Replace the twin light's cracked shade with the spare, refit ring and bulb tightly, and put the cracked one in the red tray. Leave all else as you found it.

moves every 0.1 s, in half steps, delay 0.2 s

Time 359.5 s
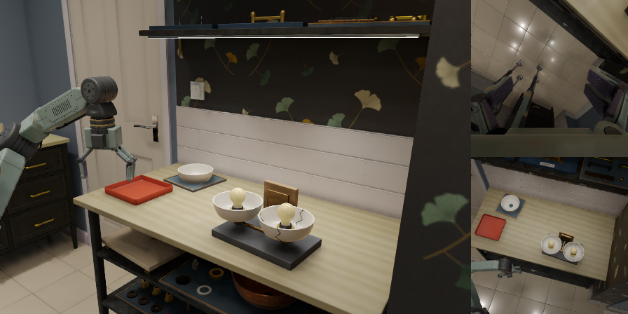C516 R413593496500600500600500496120e338575522

hold
B501498500
B504494500
B507488500
B511481500
B514475500
B517470500
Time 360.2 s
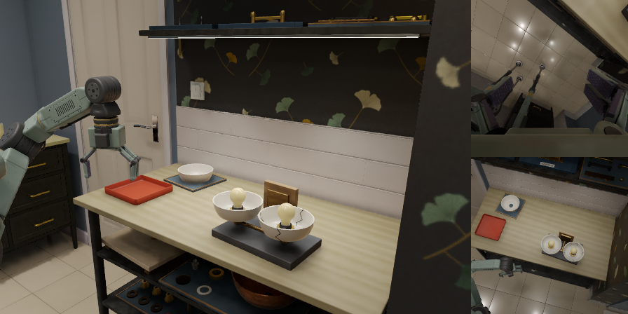C516 R417593497500600500600500496120e341575523

B520466500
B523462500
B524459500
B525457500
B525457500
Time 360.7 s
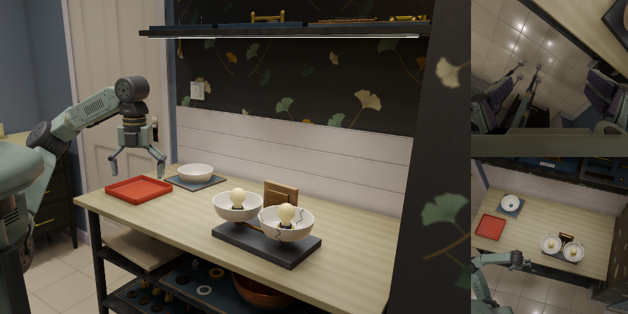C516 R436593503500600500600500496120e358575528

B525457500
B524458500
B523460499
B522463499
B520467500
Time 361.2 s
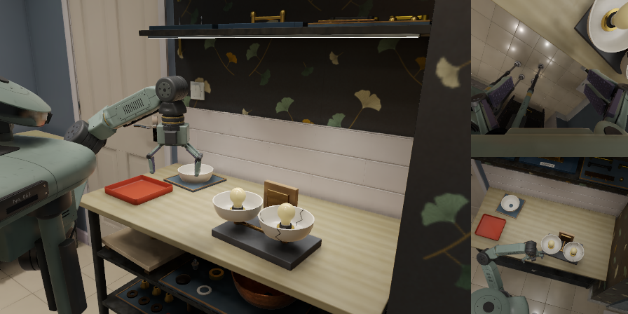C516 R461593509500600500600500496120e383575535

B517471500
B513476500
B510482500
B506489500
hold
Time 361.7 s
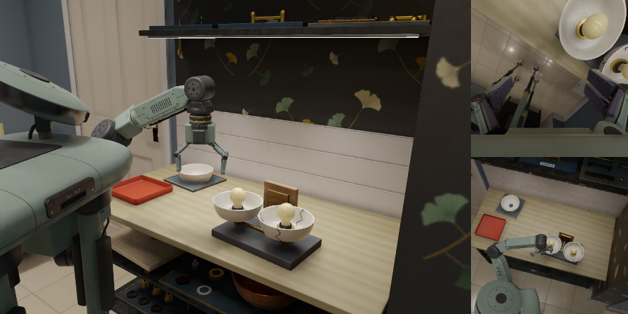C516 R478593514500600500600500496120e402575540

hold
hold
hold
hold
hold
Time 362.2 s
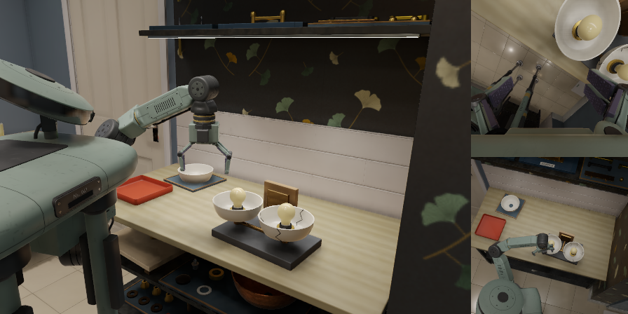C516 R480593514500600500600500496120e405575541

E501500
E517501
E545504
E579507
E603509
E609510
E593508
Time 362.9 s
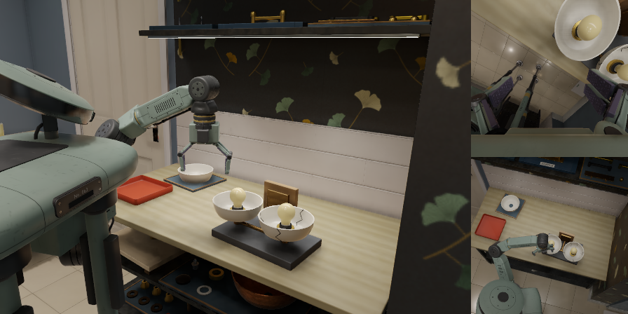C516 R480593514500600500600500496120e405575541

E562506
hold
hold
hold
hold
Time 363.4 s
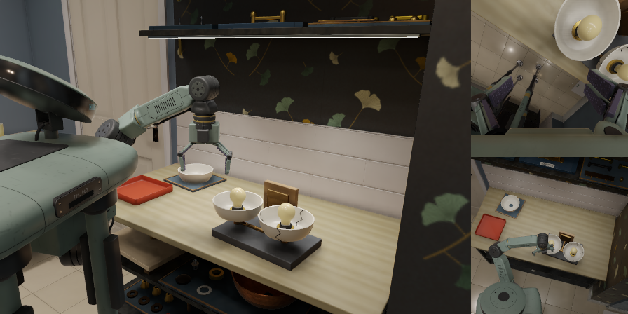C516 R480593514500600500600500496120e405575541

hold
hold
R509500499500514500460
R519500497500532500460e523504502
R534502497500556500460e536502500
R543502496500572500462e542500498
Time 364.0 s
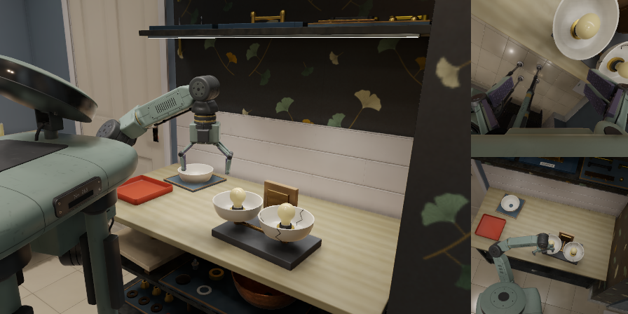C516 R481593514500600500599500490118e406575541

R550504493500584500500e548502497
R550506493500586500500e550502496
R552506492502588499500e549504494
R550504493499586498500e546502493
R550504493499588498500e547504491
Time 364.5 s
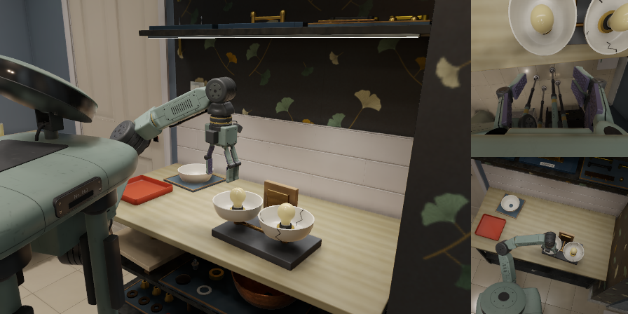C516 R493594513499600500571500429078e417576540

R550506493500588500500e547504491
R550508493502588499500e547504488
R553506493501588497500e546504486
R552506495501588497500e543504486
R549506494500586500500e545504485
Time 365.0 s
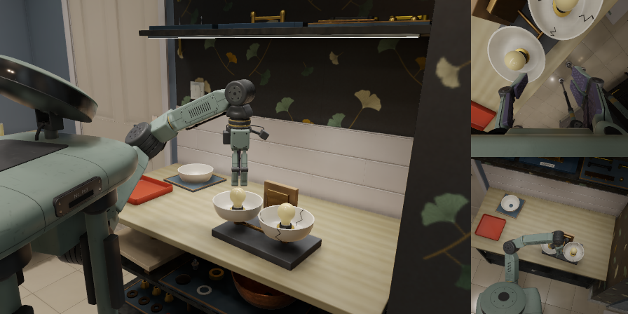C516 R506596511499600500499500400078e430577538

R550506493500586500500e544504483
R552508492500588500500e544506480
R550508493501588497500e543506481
R550508493501590497500e542506480
R549508494502586499500e541504478
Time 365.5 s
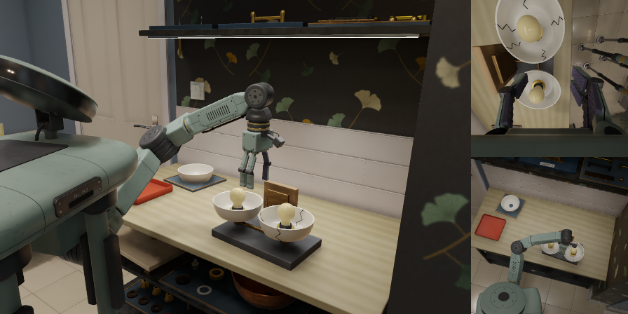C516 R520598509499600500428499430078e442578533

R550508493500588500500e543506474
R550510493500588500500e542506472
R550512493500586500500e541508471
R546512493501582497500e539510476
R539512493501570497500e533510481
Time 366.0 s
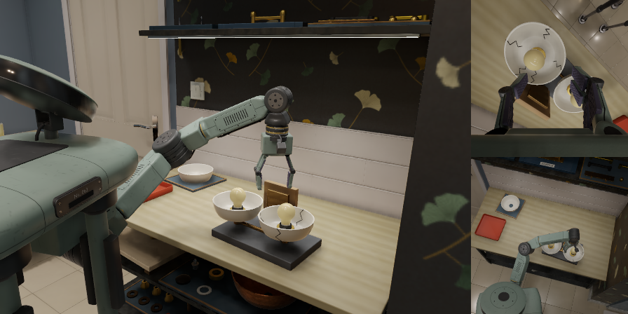C516 R533600508499600500400499501078e454580527

R528510496502552499500e522508486
R518508498500534500500e515506490
R507504500500518500500
hold
R500500500
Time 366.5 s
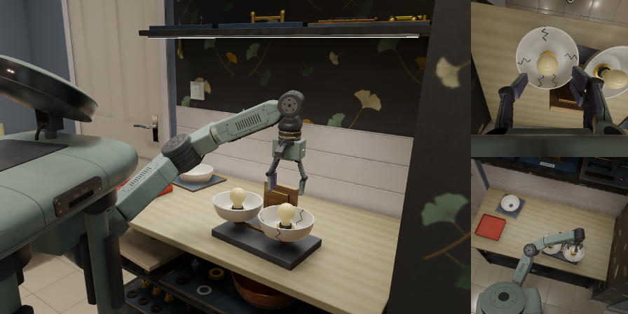C516 R540603506500600500412500548078e461582522

hold
R500502500500502500500
R501508497500514500500
R503518493500532500500
R503534493500556500500
R504544495500574500500
